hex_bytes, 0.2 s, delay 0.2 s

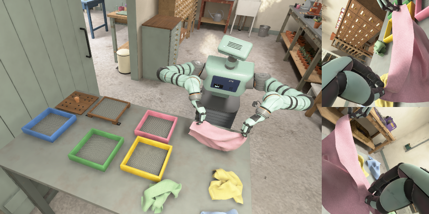R 224 667 705, -8 97 -22, 40 -17 -90, 0, tips 13 34 103, 18 47 105, 3 47 104. L 446 669 630, -8 97 -21, 87 17 47, 0, tips 13 -37 102, 18 -47 105, 3 -45 104. Base. Camera 858, 3 63 77, 100 -4 0

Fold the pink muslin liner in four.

8A074591D86A8567FFFFF8008008008008008008008008008958B591E79B84E805FFF800800800800800800800800800800800800
